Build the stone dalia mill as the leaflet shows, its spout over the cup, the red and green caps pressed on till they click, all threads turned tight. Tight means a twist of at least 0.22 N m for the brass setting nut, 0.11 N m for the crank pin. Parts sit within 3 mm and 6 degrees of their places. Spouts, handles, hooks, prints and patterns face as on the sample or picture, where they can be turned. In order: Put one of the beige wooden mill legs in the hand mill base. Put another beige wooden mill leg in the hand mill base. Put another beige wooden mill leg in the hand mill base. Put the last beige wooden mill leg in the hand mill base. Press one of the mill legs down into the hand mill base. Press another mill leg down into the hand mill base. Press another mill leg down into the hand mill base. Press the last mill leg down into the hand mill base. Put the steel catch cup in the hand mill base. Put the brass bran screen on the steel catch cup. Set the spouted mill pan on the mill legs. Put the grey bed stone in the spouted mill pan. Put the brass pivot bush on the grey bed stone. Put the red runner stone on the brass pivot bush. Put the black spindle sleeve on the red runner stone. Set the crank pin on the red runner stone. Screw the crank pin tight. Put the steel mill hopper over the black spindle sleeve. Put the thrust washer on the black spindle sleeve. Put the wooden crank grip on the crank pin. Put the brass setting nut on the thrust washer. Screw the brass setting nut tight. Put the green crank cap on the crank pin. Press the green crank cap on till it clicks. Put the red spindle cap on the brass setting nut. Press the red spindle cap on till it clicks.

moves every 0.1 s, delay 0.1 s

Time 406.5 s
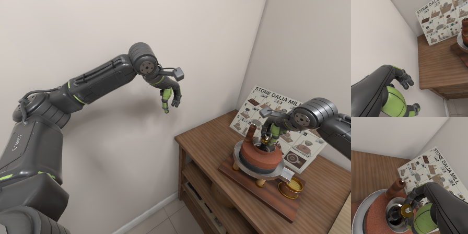C535 R589601352499600500526500597021t509529623i524567625m505565624r490541558l479539553e609565256 L496573371500600500443500418040t515481625i524426625m506426625r490460566l478461559e413552329 E528536

Rr500501498
R499498499500507499500
R499498499500522500500
R498497499500526500500t513534485m500487494r499502499l500501500
R498497499500516500500
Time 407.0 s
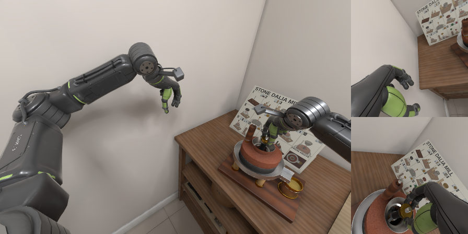C536 R589601352499600500547500588020t507530623i525566625m506565624r490542556l479541551e606564259 L496573371500600500443500418040t515481625i524426625m506426625r490460566l478461559e413552329 E528536

hold
Rt518533486i496483494
hold
Rt512519495i497490497m500492497
Rt501502500i500499500m500499500
R499496498t500498500i501502500m500502500
